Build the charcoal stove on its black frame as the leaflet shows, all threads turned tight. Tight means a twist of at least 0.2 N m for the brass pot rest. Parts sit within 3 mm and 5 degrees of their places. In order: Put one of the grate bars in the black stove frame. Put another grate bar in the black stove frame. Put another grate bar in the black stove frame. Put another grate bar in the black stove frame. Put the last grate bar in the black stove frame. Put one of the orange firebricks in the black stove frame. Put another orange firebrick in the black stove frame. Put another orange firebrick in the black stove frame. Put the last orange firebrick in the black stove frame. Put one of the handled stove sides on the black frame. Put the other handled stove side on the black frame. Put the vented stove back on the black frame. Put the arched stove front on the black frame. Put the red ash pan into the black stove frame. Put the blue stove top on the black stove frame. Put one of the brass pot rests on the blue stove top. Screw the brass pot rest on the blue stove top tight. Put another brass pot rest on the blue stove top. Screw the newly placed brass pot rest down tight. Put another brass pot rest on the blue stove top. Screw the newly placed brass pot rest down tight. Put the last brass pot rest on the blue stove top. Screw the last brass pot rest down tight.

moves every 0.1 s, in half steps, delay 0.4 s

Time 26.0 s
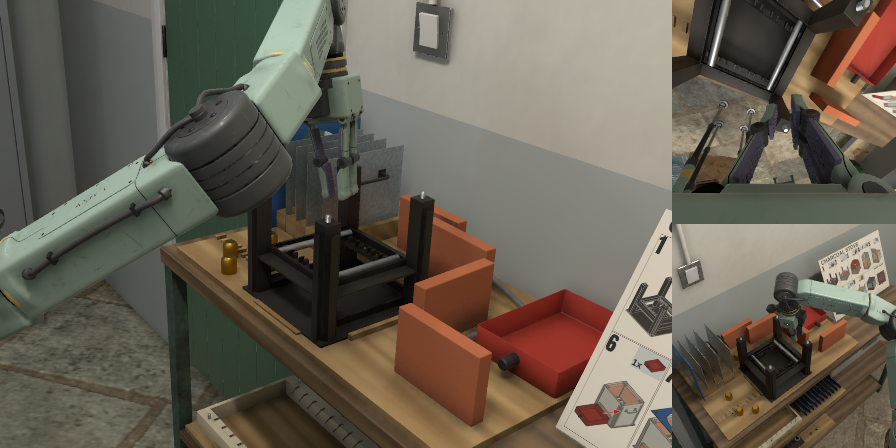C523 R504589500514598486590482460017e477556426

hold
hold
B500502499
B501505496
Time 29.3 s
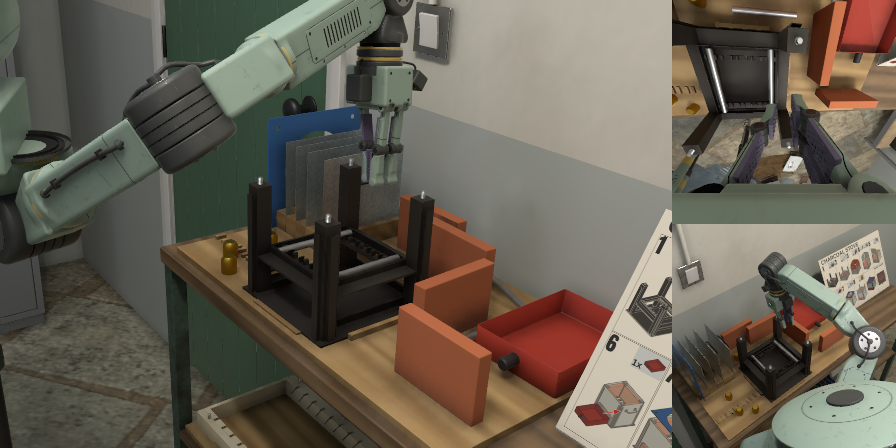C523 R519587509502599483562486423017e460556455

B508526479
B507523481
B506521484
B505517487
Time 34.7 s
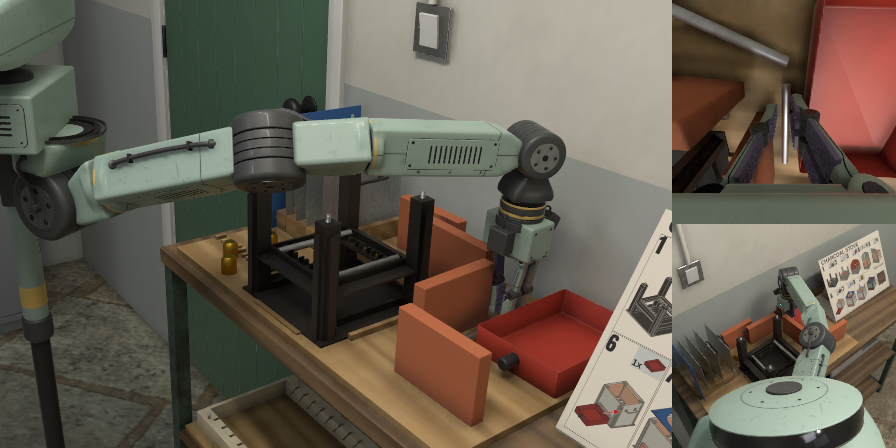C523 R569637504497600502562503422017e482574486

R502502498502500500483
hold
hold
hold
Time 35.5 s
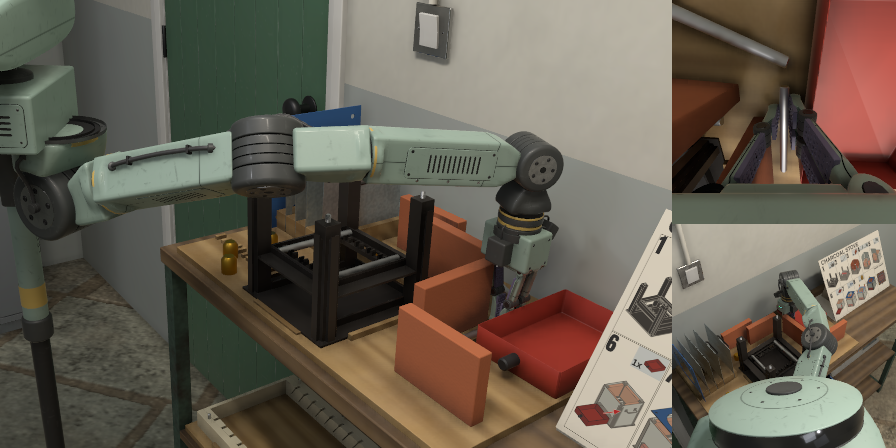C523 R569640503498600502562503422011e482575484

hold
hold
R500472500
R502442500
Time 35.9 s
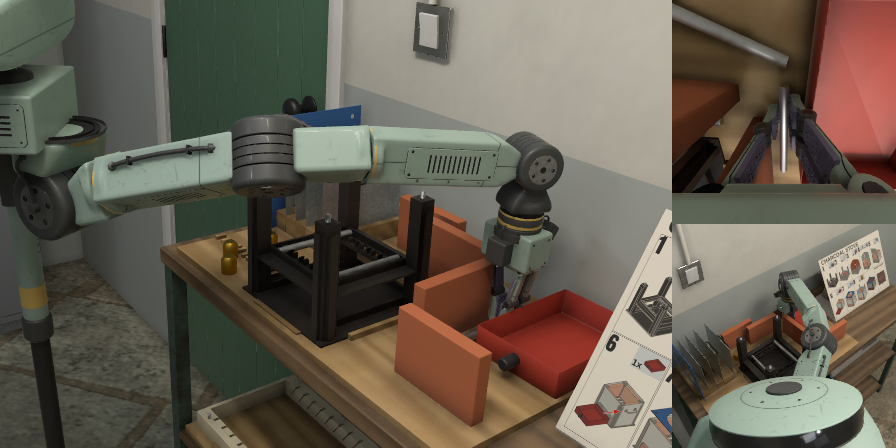C523 R569640503497600502562504422011e482575484

R510410499500500498500
R514398503498500496500
R511394507498500494500
R497400514498500494500
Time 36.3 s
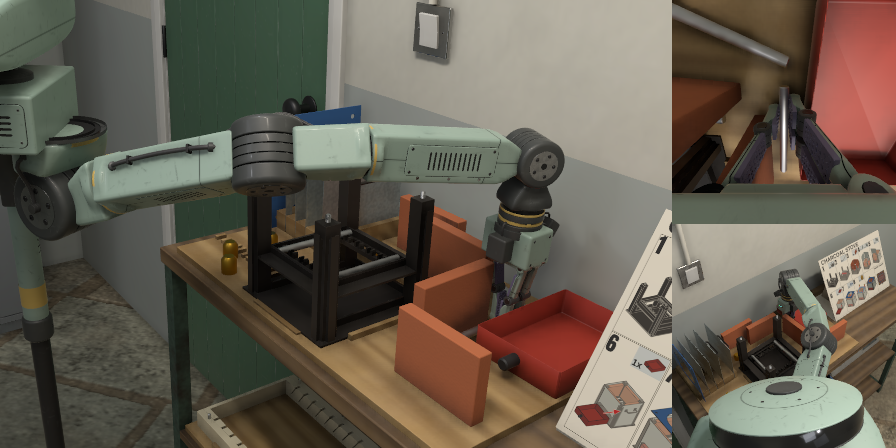C523 R569637503497600503562504422011e482575485

R473408520498500496500
R452410525498500498500e464450478
R434418528498500500500e461462459
R422422531498502502500e463474452
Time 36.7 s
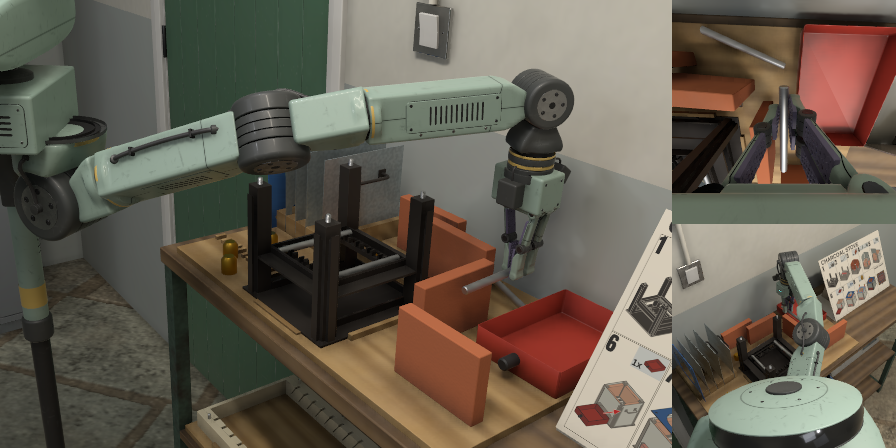C523 R571616504501600502562501422011e482569491

R416434534498502504500e467484454
R412444538e467488456
R409460544e471496456
R405476546e469496456
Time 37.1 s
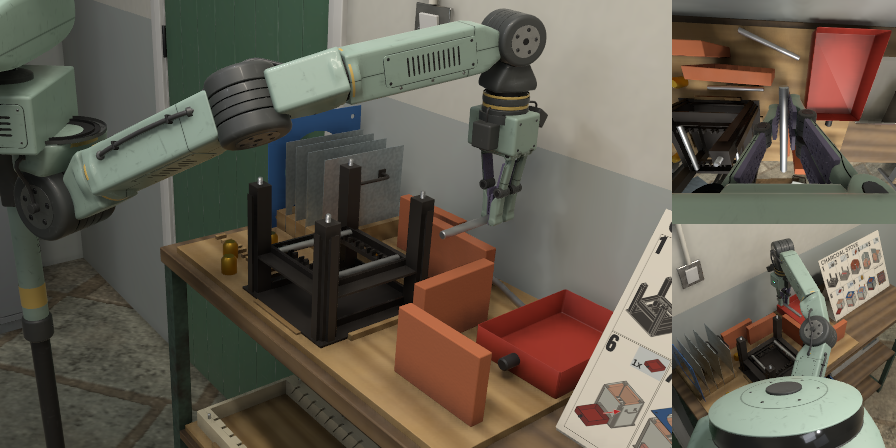C523 R560598510503600500562498422011e475560487

R410504540500502504500e475510456
R418528530e481526451
R429556513502502504500
R438576498502504506500
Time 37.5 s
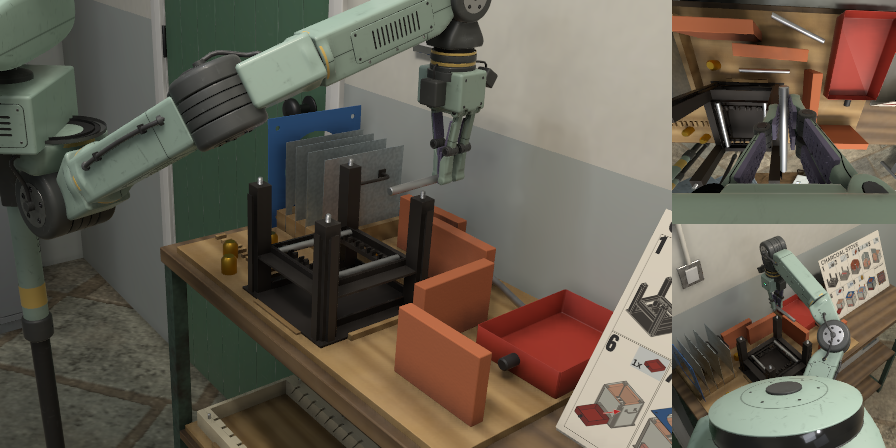C523 R541587519503600499562498421011e467556477

R451586489
R465586486502502504500
R479568489
R492544495500502502500
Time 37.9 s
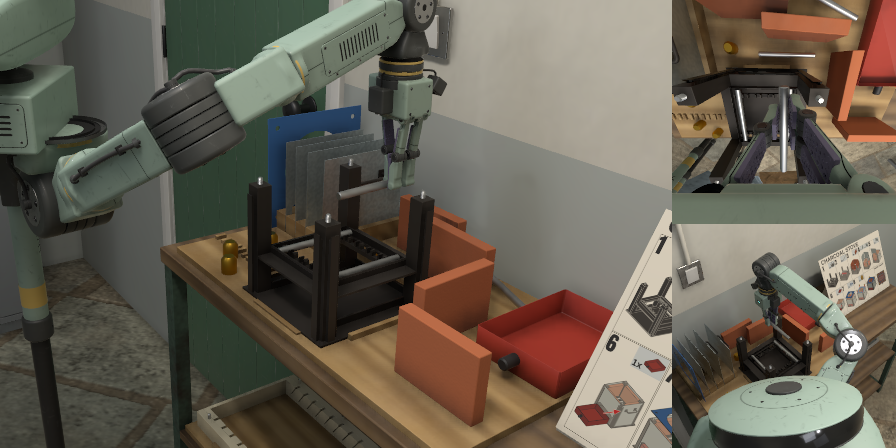C523 R525595523502600499561498421011e462560467

R498520498
hold
hold
hold
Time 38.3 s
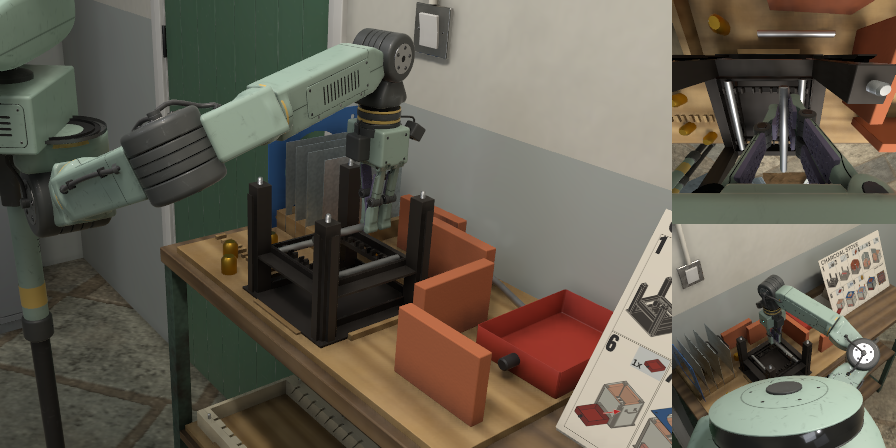C523 R519611521500600500559500420011e457567457

R500500500
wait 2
R500514500
R498530500
R498536500
R500530500
R500522500
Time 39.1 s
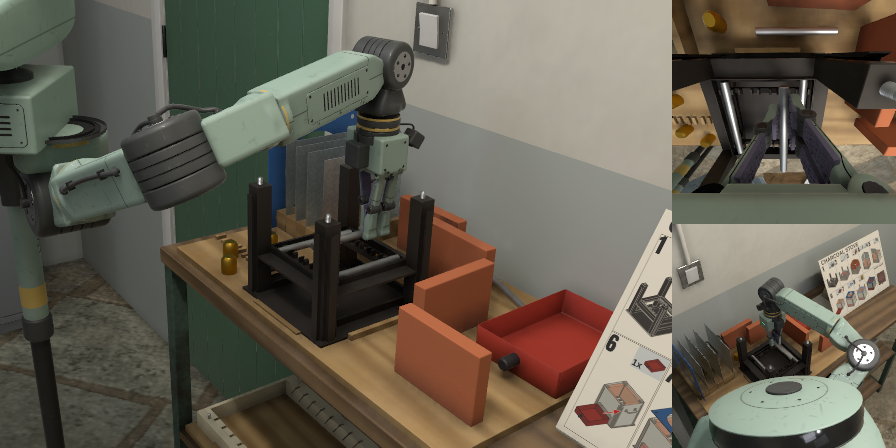C523 R518612521500600500559500419011e457568457

R500516500
R500510500
hold
hold
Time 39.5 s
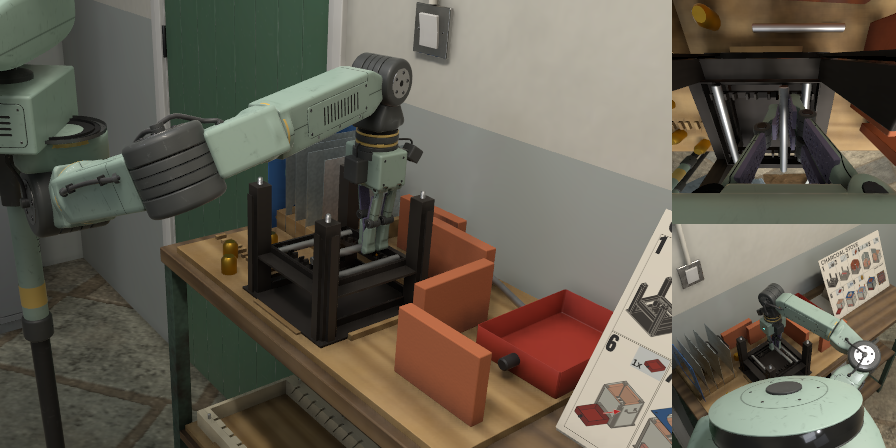C523 R518619521499600500559500419011e458571456

R500504500500500502510
R500504500500500502506
hold
hold
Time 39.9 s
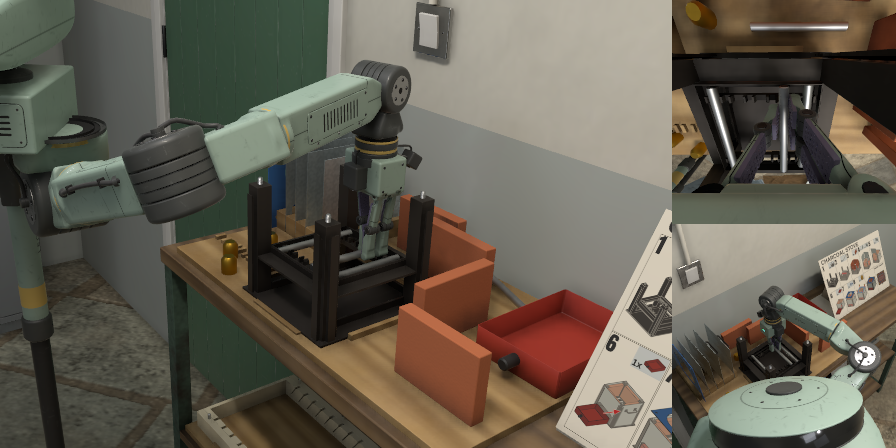C523 R518621521500600500559500419011e458572455

hold
hold
R500478500
R500452500500498500505
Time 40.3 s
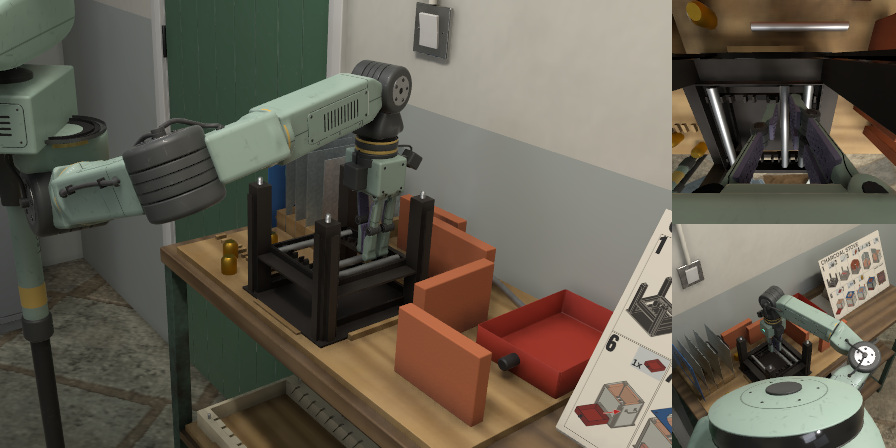C523 R518621521499600500559500419016e458572455

R498442504500494500500
R499450508500488500500
R497472514500478498500
R497490518500468496500
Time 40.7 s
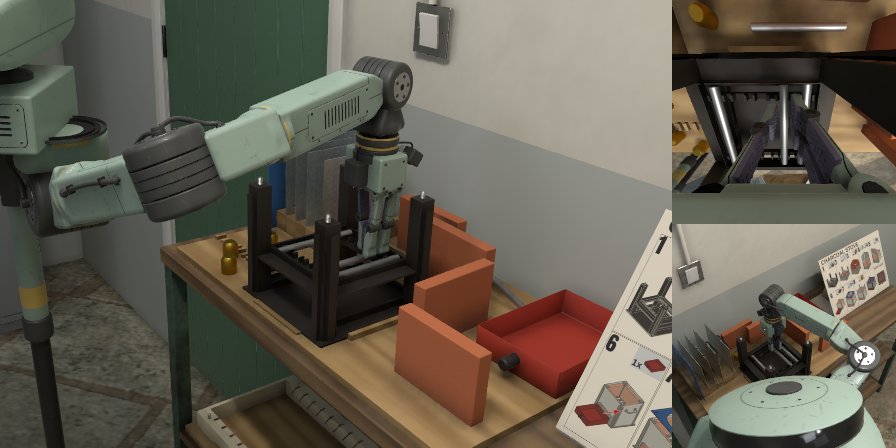C523 R518618521499600500559500419017e458571455

R497504520500462496500
R501508520500462498500
R507508518500462498500
R513508517500462498500
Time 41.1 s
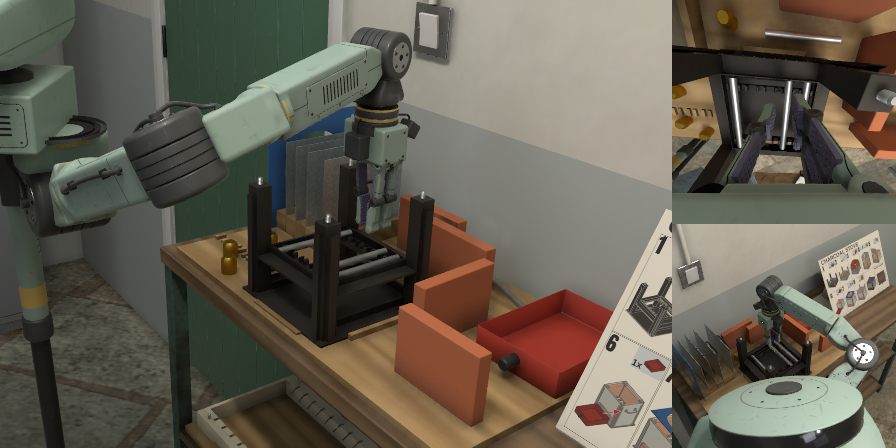C523 R518609523501600500568500427022e458567458

R517506515500464498500
R521506513500462498500
R521506511502462498500
R523506511502462498500
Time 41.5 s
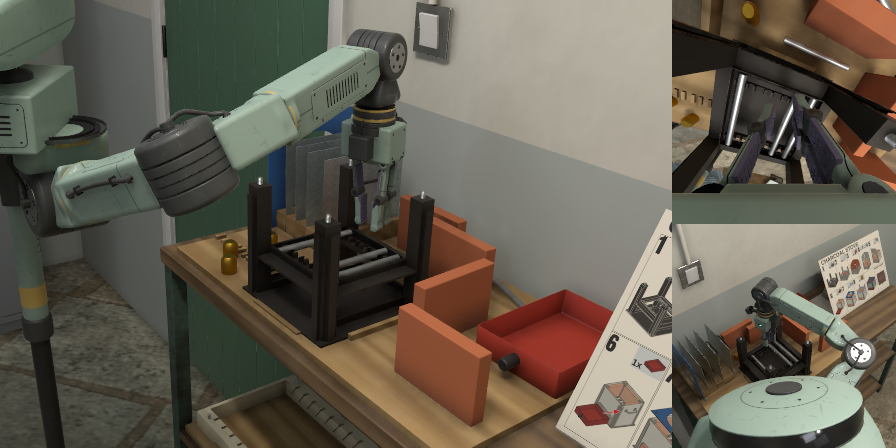C523 R519611527503600500586498449022e461570459

R523504509500462496500
R519504509500462496500
R517504509500462496500
R517502509500462496500
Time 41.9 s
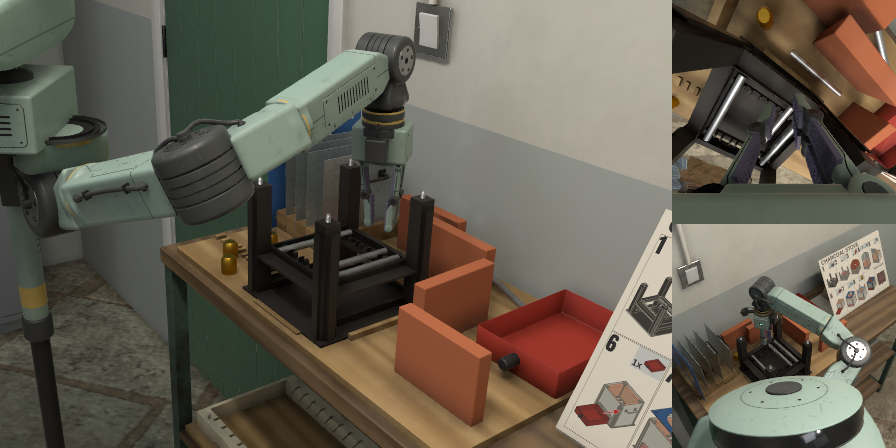C523 R523612530503600502597497475022e465573461

R519498509500462496500
R521494509500462496500
R523492509500462496500
R525492510498464496500
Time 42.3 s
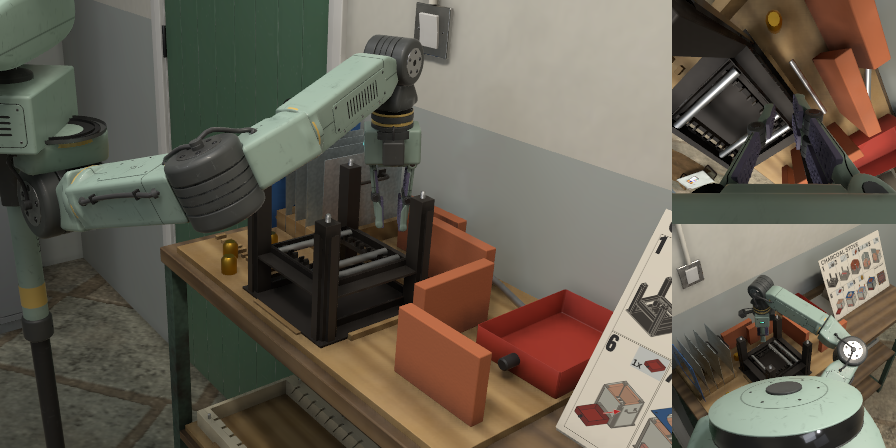C523 R527613531505600503600495502022e468576463

R525496510498466496500
R523502509498470496500
R518512507500478498500
R512518505500486498500
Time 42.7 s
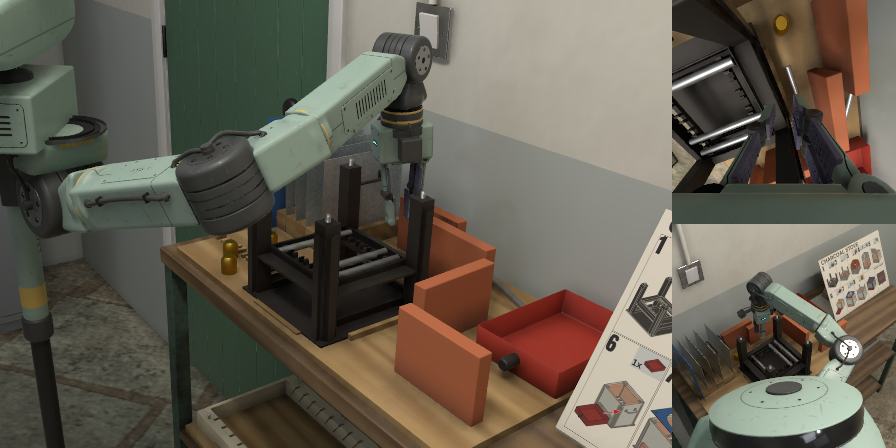C523 R531612533507600504595492530022e471578465

R506514502
hold
hold
hold
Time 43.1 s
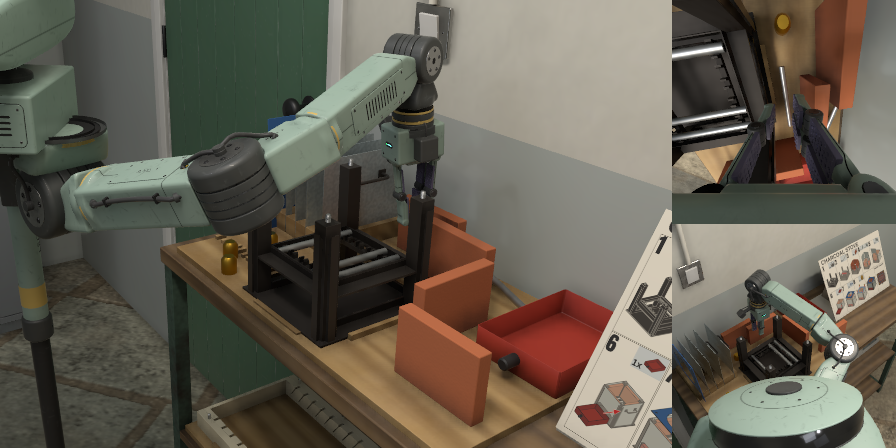C523 R536613535508600505588491547022e474579468

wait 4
Re492480499
hold
hold
hold
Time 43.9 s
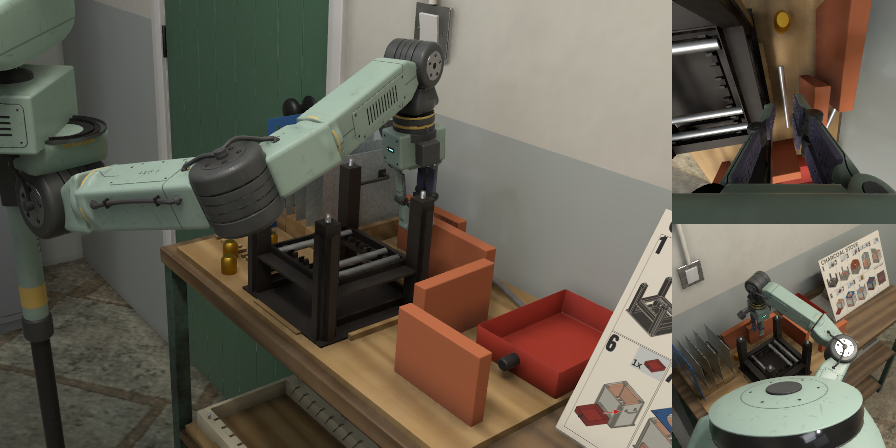C523 R536614535508600505587490549022e474580468

R502512506492494499500
R503522512486490495500
R501524514482486493500
R499524508482486495500
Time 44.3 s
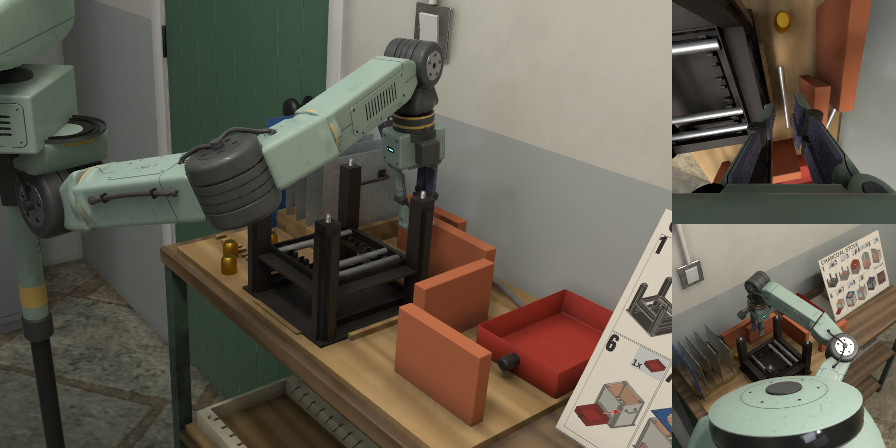C523 R536614535508600504587490549022e473578468

R502538502486490497500
R506556498492494497500
R508568493
R507568491
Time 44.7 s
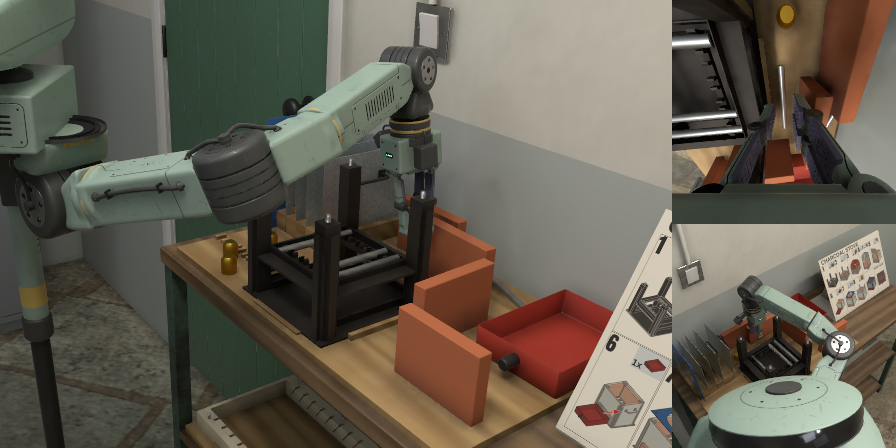C523 R536618537512599495583493556022e474577470

R508556493
R506542498
R506530500
R504526500
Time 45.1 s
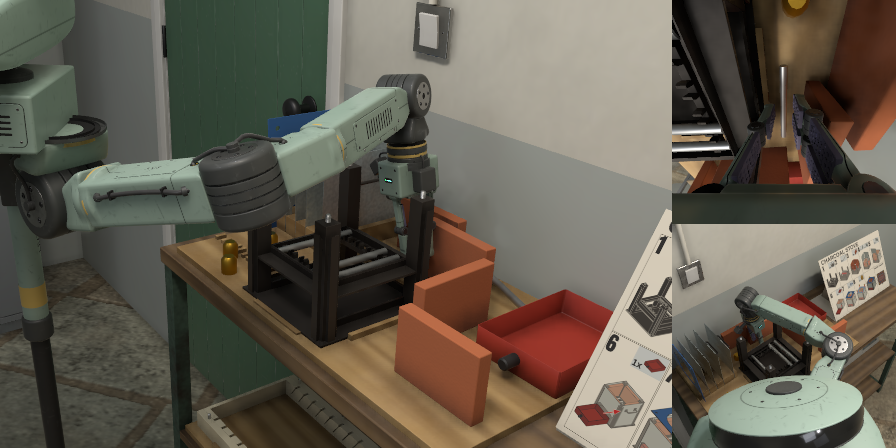C523 R538630536514599490580495559022e476580471

R502516500
R500506498
R500504498500500500478
hold
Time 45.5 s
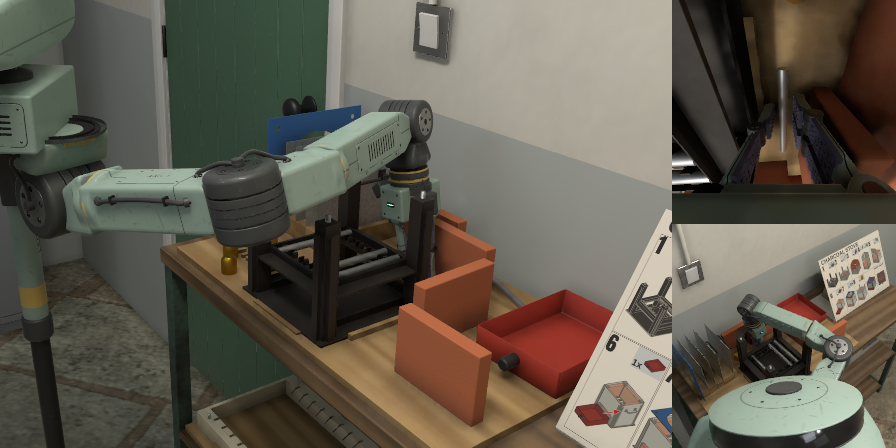C523 R539639536513599490580495559022e476585470

hold
hold
hold
hold
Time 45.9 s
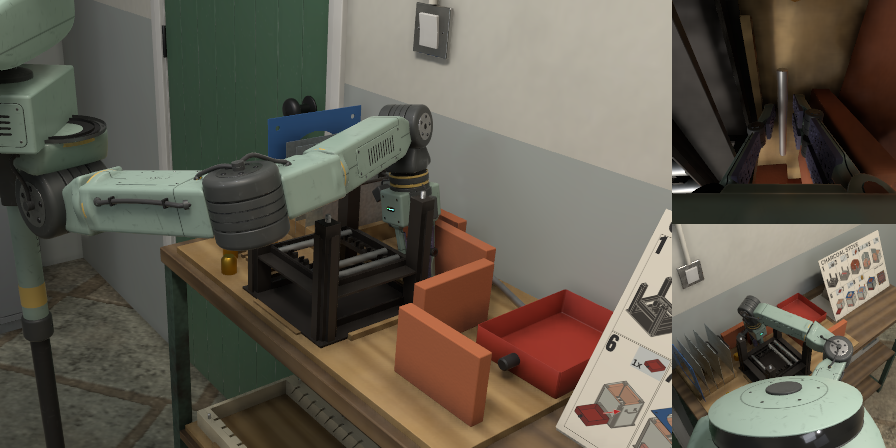C523 R539640536514599491580494559021e477586469

hold
hold
hold
hold
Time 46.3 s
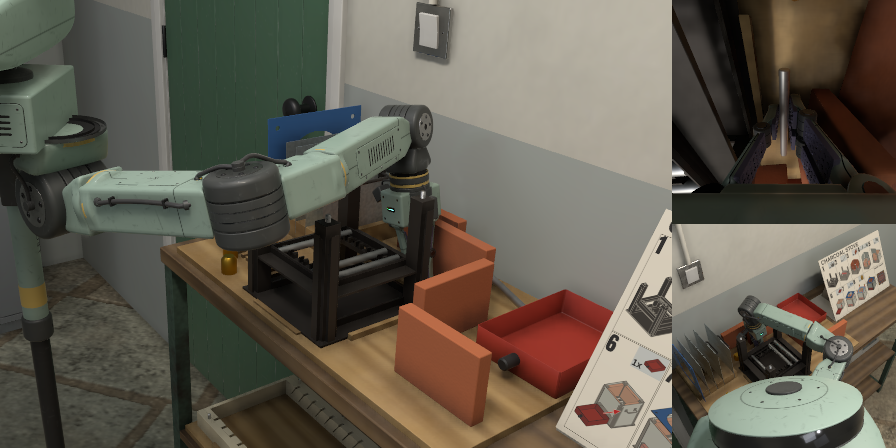C523 R539640536514599491580494559011e476586469

R496474500
R492442505498500502500
R491408509498496506500
R487392513499492510500
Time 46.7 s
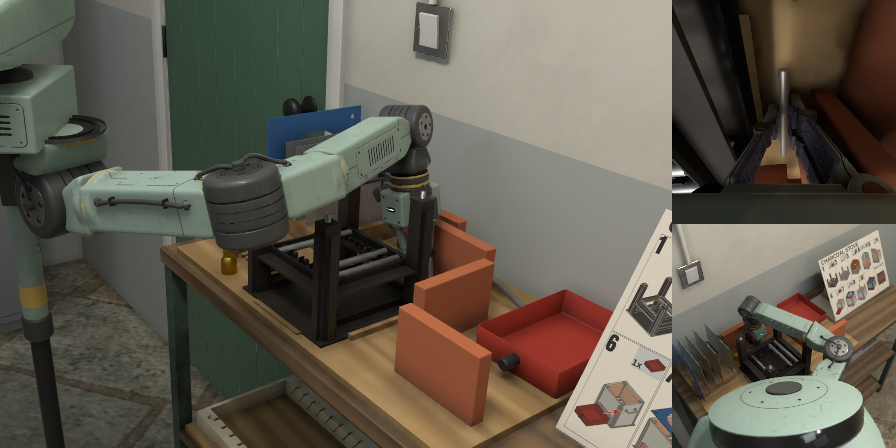C523 R539640536514599491580494559011e476586469

R487386511497484516500
R485392509497476522500
R478414505497470522500
R474438502499466518500
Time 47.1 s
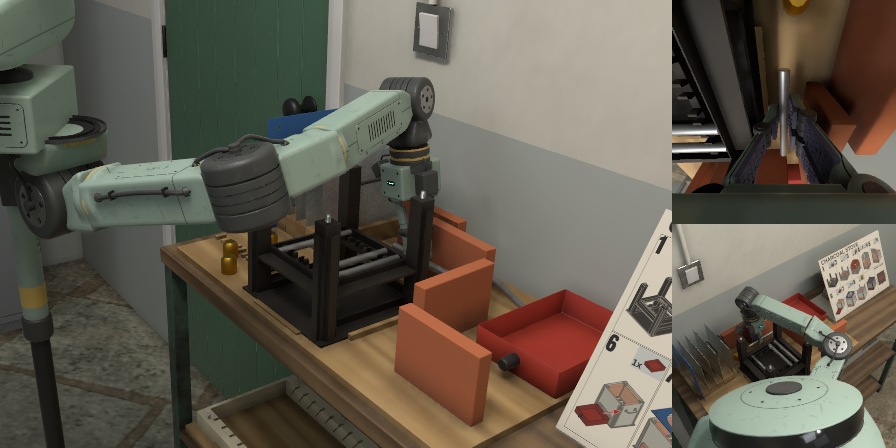C523 R538626537511599490579497561011e476581471

R470466494503464510500
R465484488504462504500
R461502483506462500500e475506456
R459514481506460498500e465494450
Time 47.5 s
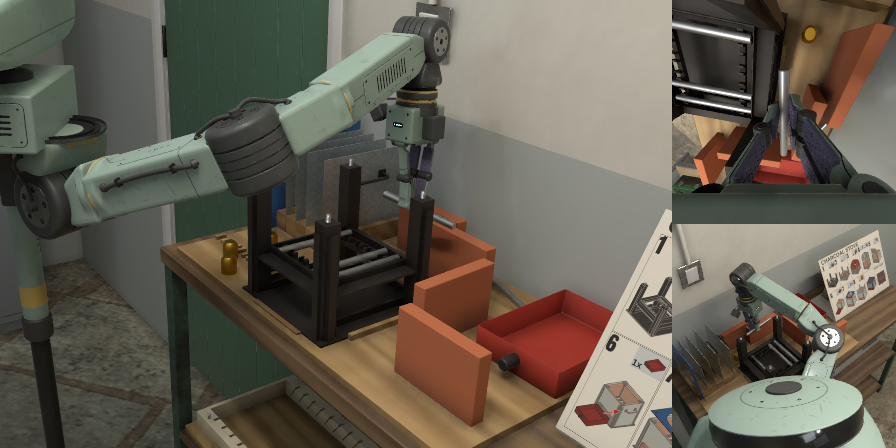C523 R533606539499599490566508574011e477571479

R461520481506462496500e462500448
R461522481506462496500e466514448
R461522481506462494500
R461520483504460494500
